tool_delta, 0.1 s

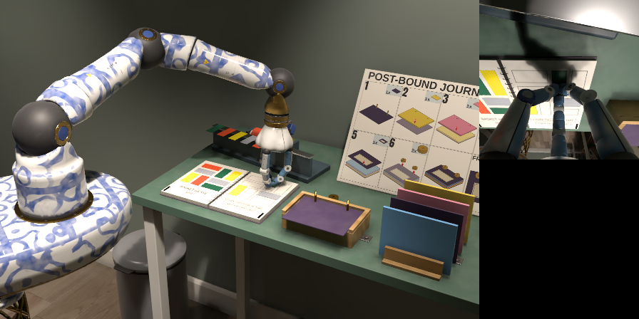R 69 734 1406, -8 99 -9, 49 -4 -87, 0, tips 0 -7 146, 5 3 147, -8 4 147. Base. Camera 762, -1 43 90, 100 1 0

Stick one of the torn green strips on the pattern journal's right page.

R500500505t500507496i489494493m512494493 B500500500
